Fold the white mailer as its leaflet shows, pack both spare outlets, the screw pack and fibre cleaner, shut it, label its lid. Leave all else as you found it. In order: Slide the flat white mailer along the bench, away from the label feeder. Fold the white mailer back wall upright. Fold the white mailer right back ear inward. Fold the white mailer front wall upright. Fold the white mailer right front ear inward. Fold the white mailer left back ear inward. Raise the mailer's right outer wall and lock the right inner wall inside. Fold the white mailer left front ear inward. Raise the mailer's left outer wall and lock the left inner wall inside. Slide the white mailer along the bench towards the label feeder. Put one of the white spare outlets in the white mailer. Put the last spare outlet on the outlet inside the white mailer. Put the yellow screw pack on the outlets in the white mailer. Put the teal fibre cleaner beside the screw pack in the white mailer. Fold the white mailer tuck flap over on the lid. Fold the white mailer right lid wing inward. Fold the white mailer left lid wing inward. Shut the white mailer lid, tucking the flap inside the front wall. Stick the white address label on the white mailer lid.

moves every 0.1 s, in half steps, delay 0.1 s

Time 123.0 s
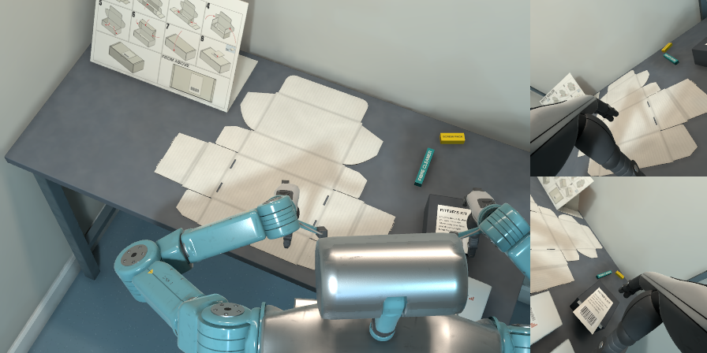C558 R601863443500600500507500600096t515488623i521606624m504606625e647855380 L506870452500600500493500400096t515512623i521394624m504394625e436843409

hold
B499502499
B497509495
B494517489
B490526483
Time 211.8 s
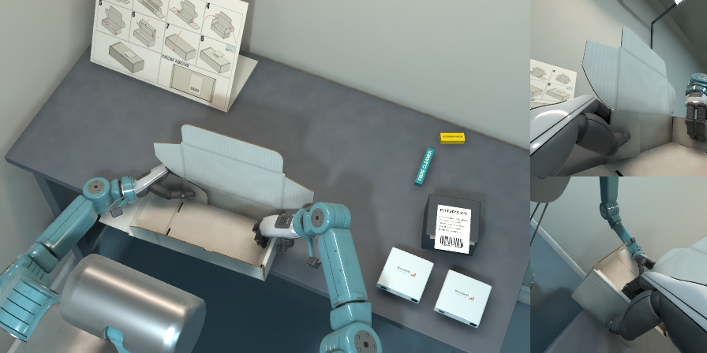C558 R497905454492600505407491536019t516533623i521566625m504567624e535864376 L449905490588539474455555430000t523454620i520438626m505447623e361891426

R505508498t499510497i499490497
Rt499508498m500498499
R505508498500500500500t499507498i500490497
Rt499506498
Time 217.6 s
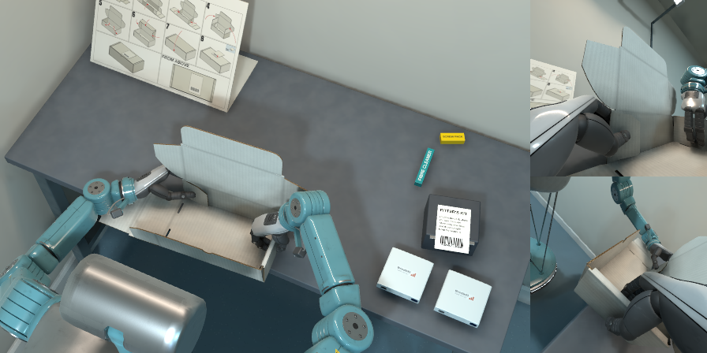C558 R497907454513599496406513533015t516533623i521563624m504563624e530859383 L449905489588539474455555430000t523454620i520438626m504447623e361891425

R500494500509500520500i499485495m500494498
R498494501509500520500t502522491i500486495m500494498
R497494503506500513500t501521491i500487495m500495499
Rt501521491i500486495
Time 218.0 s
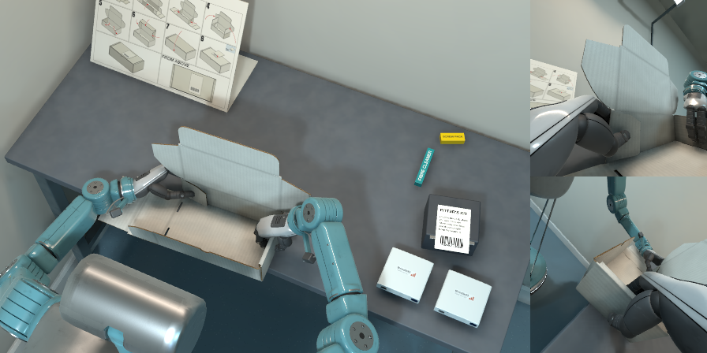C558 R498907454500600501406500533004t517539622i521558623m504558623e533862379 L448905490588539475455555430000t522454620i520438626m504447623e361891425

Rt501522490m501494498
R495496502501500502500i499486494
hold
R495498502
R495498502502500504500t500523490
R496498502503500507500
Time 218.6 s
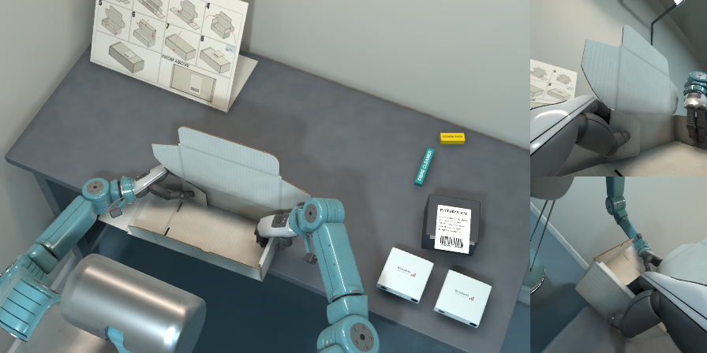C558 R498906454499600501406499533004t517539622i521557624m505557623e533862379 L448905490588539474455555430000t522454620i520438626m504447623e361891425

R497496503506500513500
R499496503507500516500 L504502494
R499496503507500516500
hold
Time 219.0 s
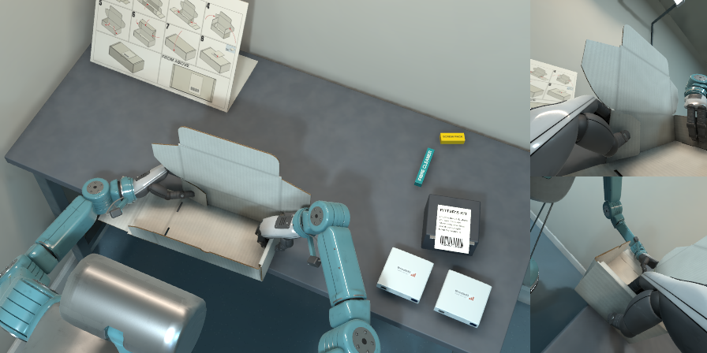C558 R498906454494600503406493533004t516539622i521557624m505557623e534864377 L448905490588539474455555430000t522454620i520438626m504447623e360891425

R495496502502500505500t500522491m500493497
hold
hold
hold
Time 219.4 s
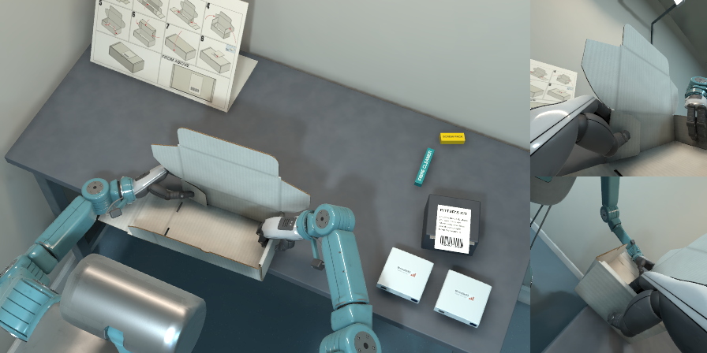C558 R498906454488599506407487533004t516539623i521557624m505558624e534865376 L448905489588539475455555430000t522454620i520438626m504447623e360891425

R495500502499498503500
R495502504497498503500 L506502495498500501500
R495502504497500503500m500492495 L506502495487496501500
R495502502497500503500 L505502496475492503500e478490499
